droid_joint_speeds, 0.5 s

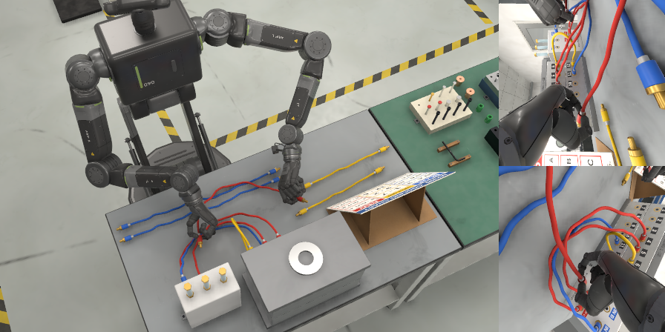R joints 36 11 -48 96 1 -79 -40, 541 -75 70, 57 -57 -59, 43 82 -38, 1, tips 16 35 105, 26 58 108, 6 45 63, -10 43 56, -22 42 51. L joints 67 63 -103 102 -35 -23 56, 543 288 63, 77 25 -58, -41 90 -15, 3, tips 22 -33 106, 18 -58 107, 6 -45 63, -10 -43 56, -22 -42 51. Torso joints 341. Base. Camera 1213 -183 1745, -45 19 -87, 41 91 -1

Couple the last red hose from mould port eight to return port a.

[0.37, -0.03, -0.03, -0.55, 0.67, 0.31, -0.77, 1.00, 0.002, 0.001, 0.001, 0.001, -0.004, -0.002, 0.000, 0.000, 0.000, 0.000, 0.000, 0.000, 0.000, 0.000, 0.000, 0.42, -0.36, -0.25, -0.62, 0.20, 0.93, -0.12, 1.00, 0.000, 0.000, 0.000, 0.000, 0.000, 0.000, 0.000, 0.000, 0.000, 0.000, 0.000, 0.000, 0.000, 0.000, 0.000, 0.000, 0.000, 0.000, 0.000]
